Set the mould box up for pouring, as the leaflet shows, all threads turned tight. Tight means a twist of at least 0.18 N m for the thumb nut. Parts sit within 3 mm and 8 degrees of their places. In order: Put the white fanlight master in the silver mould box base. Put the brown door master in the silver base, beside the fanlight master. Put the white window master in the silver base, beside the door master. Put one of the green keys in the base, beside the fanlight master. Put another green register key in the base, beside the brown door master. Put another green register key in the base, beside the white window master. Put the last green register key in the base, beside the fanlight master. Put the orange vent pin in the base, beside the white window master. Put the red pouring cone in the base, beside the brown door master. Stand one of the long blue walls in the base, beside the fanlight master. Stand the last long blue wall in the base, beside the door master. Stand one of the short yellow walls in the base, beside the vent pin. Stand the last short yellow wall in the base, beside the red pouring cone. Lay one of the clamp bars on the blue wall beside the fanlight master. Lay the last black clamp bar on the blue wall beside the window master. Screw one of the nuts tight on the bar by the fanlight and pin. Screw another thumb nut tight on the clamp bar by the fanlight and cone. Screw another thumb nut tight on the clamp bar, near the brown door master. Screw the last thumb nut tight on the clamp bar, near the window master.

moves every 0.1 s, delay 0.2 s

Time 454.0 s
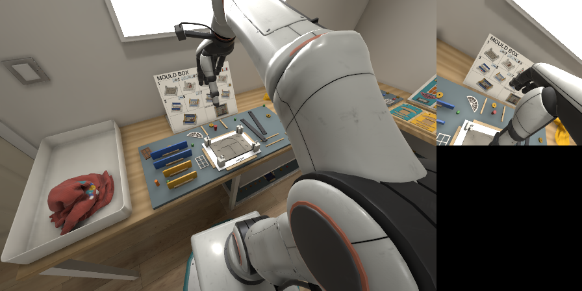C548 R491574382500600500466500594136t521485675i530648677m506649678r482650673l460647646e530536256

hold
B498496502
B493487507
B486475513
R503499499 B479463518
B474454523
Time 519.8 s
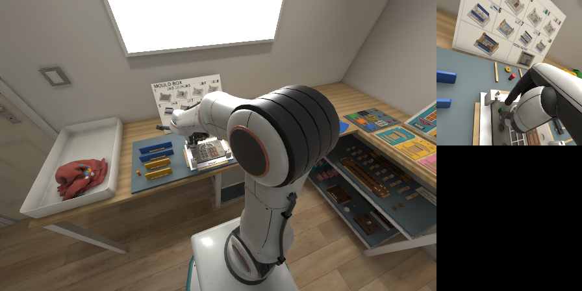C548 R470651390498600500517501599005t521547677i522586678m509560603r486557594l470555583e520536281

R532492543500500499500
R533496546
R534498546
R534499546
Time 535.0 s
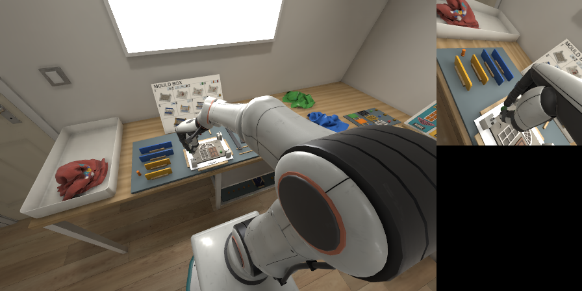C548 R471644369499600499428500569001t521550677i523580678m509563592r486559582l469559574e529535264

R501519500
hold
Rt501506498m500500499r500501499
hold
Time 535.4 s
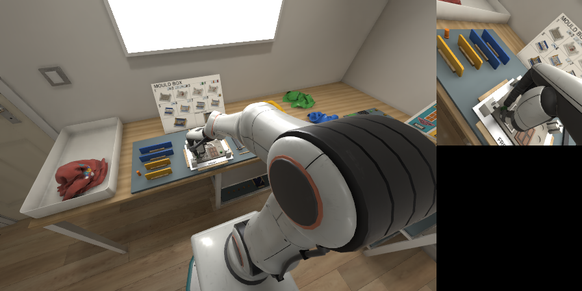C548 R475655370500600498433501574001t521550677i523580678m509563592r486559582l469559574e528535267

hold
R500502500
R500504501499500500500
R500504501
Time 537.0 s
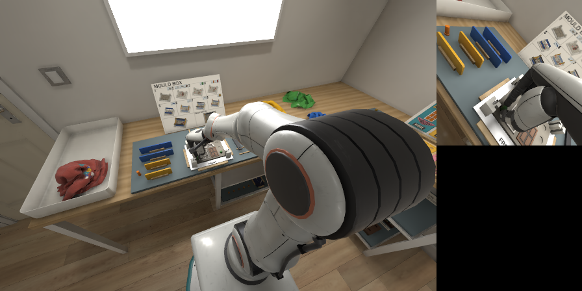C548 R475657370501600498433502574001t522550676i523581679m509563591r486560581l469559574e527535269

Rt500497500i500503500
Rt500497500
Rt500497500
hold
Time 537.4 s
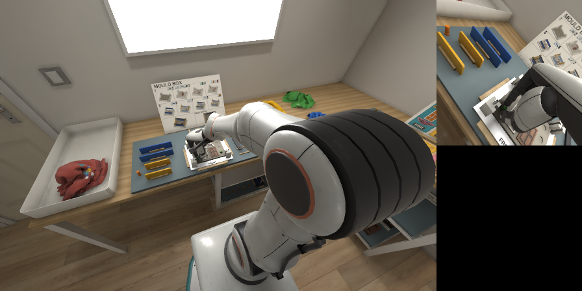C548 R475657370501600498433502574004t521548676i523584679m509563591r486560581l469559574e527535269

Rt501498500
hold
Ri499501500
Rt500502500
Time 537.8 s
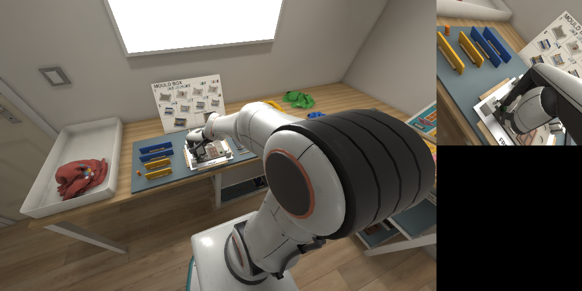C548 R475657370501600498433502574007t522545676i523584678m509563591r486560581l469559574e527535269

R500497500
R501484500
R502470502i500502500m500500503r501499502l500499502
R510461511m500501506r501496505l499500504
R521463522500501500500m500500506r500498509l499499505
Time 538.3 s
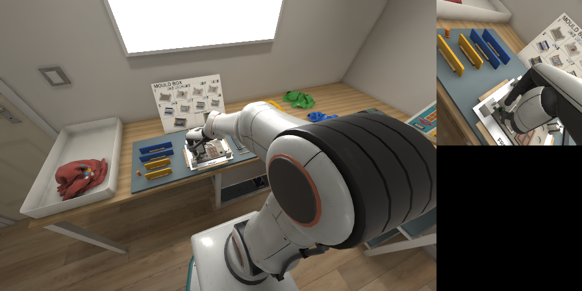C548 R475648371501600499433502574006t522547676i522586678m509563593r486559583l469558575e529535265

R532477535m500501506l500500505
R539492544500502499500m500497507r499501505
R543500549500502499500m500498506r500500503l501500502
R544501548500502500500m499499505r500500503l501500502
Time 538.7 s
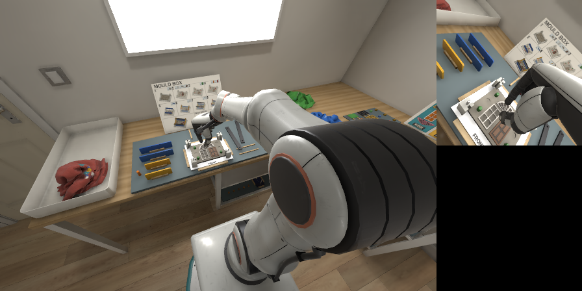C548 R489640387501600499435502576006t522547676i522587678m509562602r486558591l468558581e527535270

R543501547501502500500
R543500547501502499500r500500501l500499502
R543499547501502499500l500499501
R543500547501502500500
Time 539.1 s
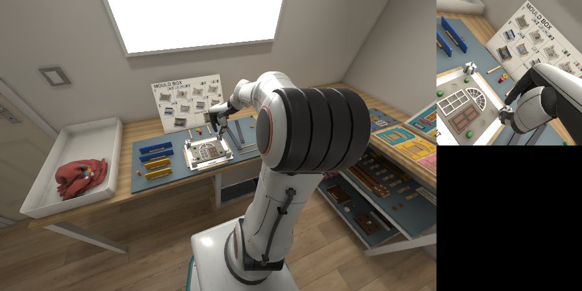C548 R505640405500600498436502577006t522547676i522587678m509562605r486558594l469557583e528537289

R542500546502502500500l501499501
R543500547502503499500
R542499547l501499501
R541499545502502499500
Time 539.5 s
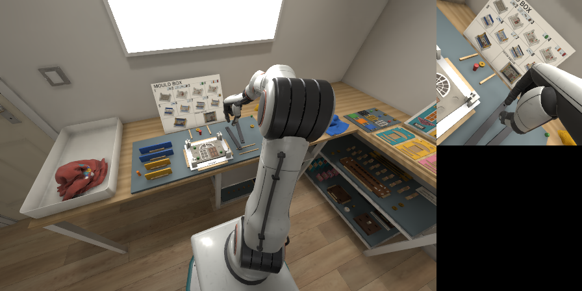C548 R523640426500600498439502579006t522547676i522587678m508562605r486557594l469556584e533543307

R542499546502502500500
R542499546502502500500
R539500543501502499500
R536499540502502499500
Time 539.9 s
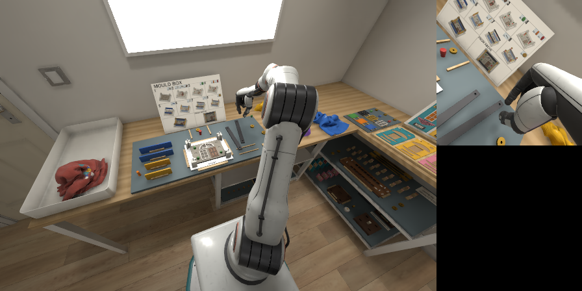C548 R541640446500600498440501580006t522547676i522587678m508562605r486557594l470556584e541556325

R532503536502502500500
R529511533502502500500
R523518527
R513523515
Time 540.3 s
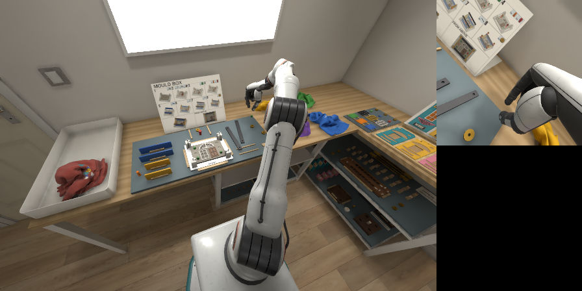C548 R556644464500600499442501582006t522547676i522587678m508562605r486557594l470556584e549575340

R503523504
R498513499501501499500
R498502499
hold
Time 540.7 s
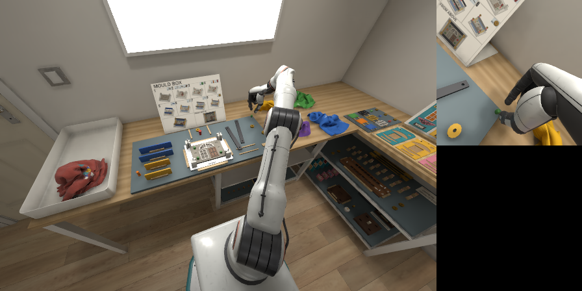C548 R559652466500600499443501582006t522547676i522587678m508562605r486557594l470556584e551582344

R499498499501500500500
hold
hold
hold
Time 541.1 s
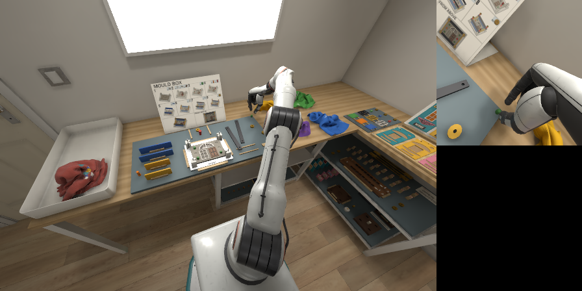C548 R559651466500600500443500582006t522547676i522587678m508562605r486557594l470556584e551581343

hold
R498499498
hold
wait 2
R499505500
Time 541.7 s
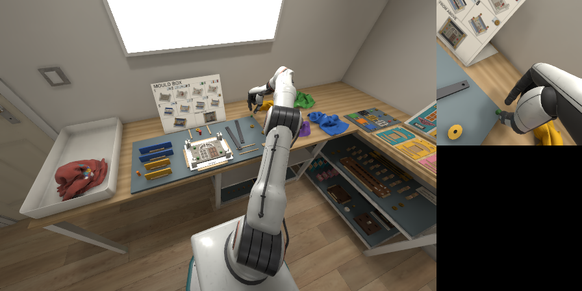C548 R558651466500600500443500582006t522547676i522587678m508562605r486557594l470556584e551581343

R499512502
R499518502
R500519502
R500517500
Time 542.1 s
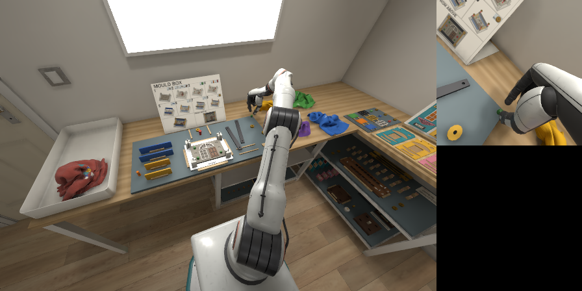C548 R558657467500600500443500582006t522547676i522587678m508562605r486557594l470556584e551583344

R500513499
R500505499
hold
Rt499500501
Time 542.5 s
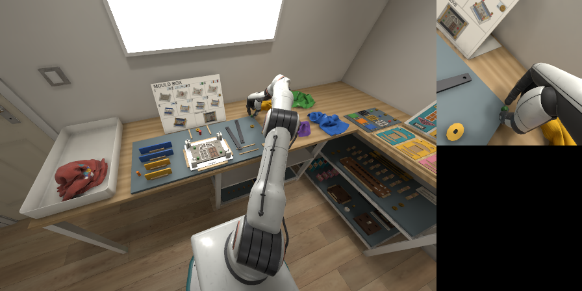C548 R558662467500600500443500582006t522547676i522587678m508562605r486557594l470556584e551585345

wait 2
R499499500t499499500
Rt500503500i500496500
R500499500t500506500i500494500
Ri500494500
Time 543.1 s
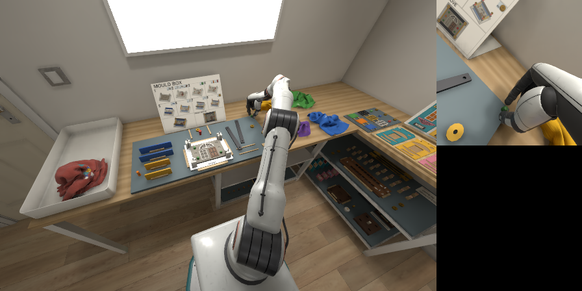C548 R558662468500600500443500582005t522547677i523585679m508562605r486557594l470556584e551585345

Rt500507500i501494500
Rt500504499i501496499
Rt500508497i501493497m500500496r500500496l500500497
Ri501493497l501501496
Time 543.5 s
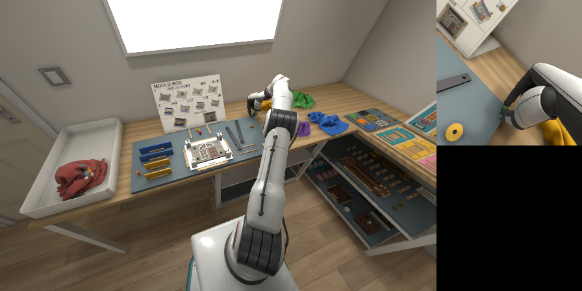C548 R558662468500600500443500582000t522550678i523582679m508562605r486557594l470556584e551585345

Rt500510497i501491498m501500495r500500496
Ri501492498m501500495r500500496l501501496
hold
Rm500500496r500500496l500501497
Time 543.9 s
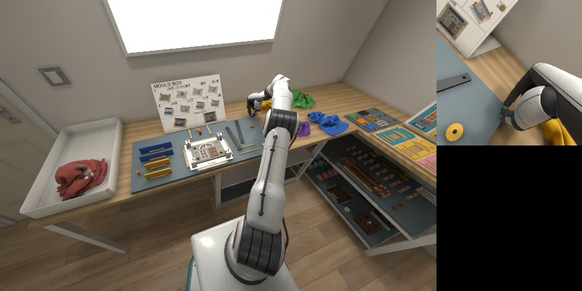C548 R558662468500600500443500582000t522550677i523581679m509562600r486557589l470557580e551585345

R499497499m500500496r500501496l500501497
R499486499
R500474499m500500496r499501497l500501497
R500466499
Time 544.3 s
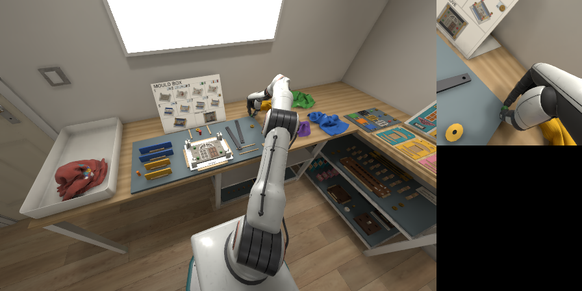C548 R558659468500600500443500582000t521551677i523581679m509562594r486558584l470558575e551585345

R499466498t501510498m500501498r499502498
R497467495
R494469492
R487472485
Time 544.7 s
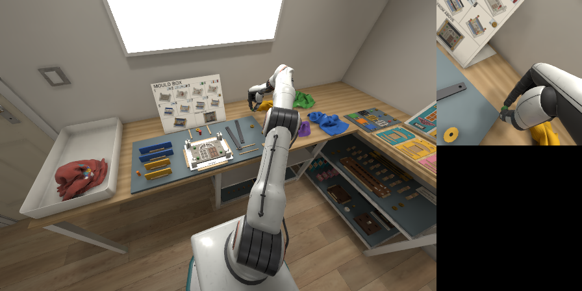C548 R558646467500600500443500582000t521551677i523581679m510563592r486559582l469559574e551582344

R480476478
R474483470
R471492466
R467497463500500501500
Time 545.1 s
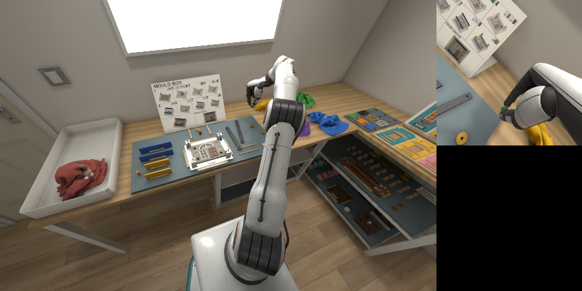C548 R550637459500600501443500582000t521551678i523581679m510563592r486560581l469559574e546566334

R464498458
R461499454
R459499453499499501500
R459499453
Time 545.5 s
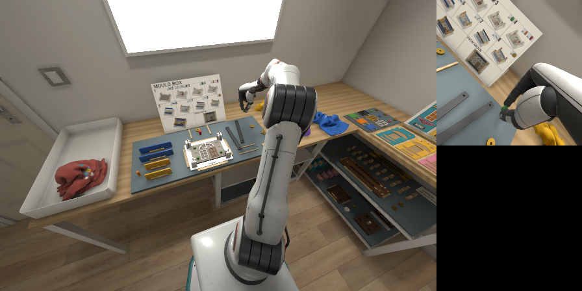C548 R535636441500600502444498583000t521551678i523581679m510563592r486560581l469559574e538549317

R459499452499500501500
R459499452499500501500
R460499453
R460501453499499501500
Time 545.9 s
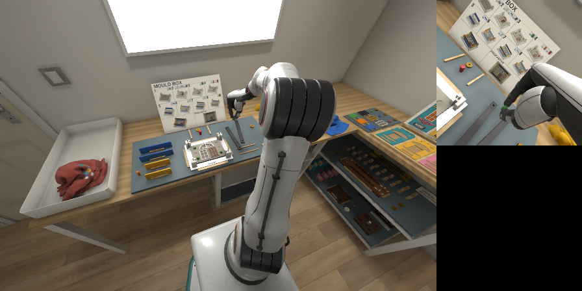C548 R515636418499600502444498583000t521551678i523581679m510563592r486560581l469559574e531540298

R461505455
R466516461499500501500
R476533473
R488541485
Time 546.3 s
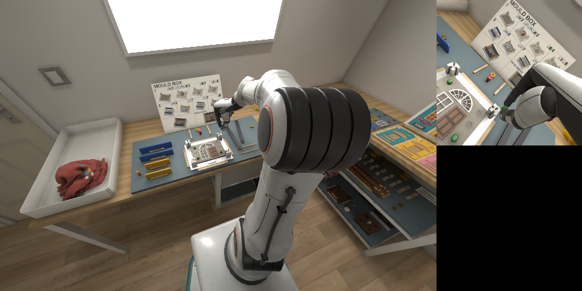C548 R501639402498600503444497583000t521551678i523581679m510563592r486560581l469559574e527536281

R496538494
R500525499
R501511500
hold
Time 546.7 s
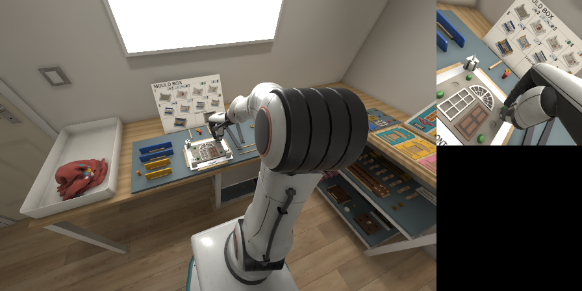C548 R498654398498600501443498582000t521551678i523581679m510563592r486560581l469559574e527536285

hold
Rt502510497
hold
R501499500
hold
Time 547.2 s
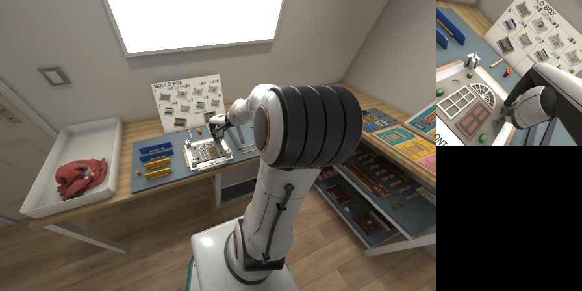C548 R498655398498600501444498582000t522551677i523581679m510563592r486560581l469559574e527536286

R501499500
hold
hold
R500502500
R499503500
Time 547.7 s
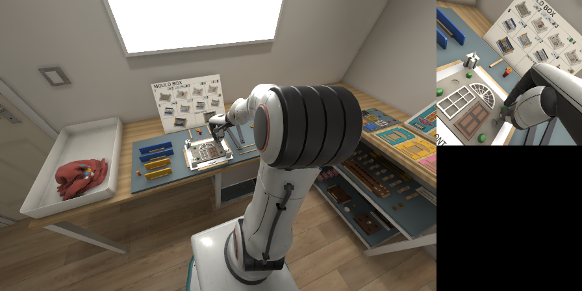C548 R498655398498600501444498582000t522551677i523581679m510563592r486560581l469559574e527536286

R499504500
R500503499
hold
hold
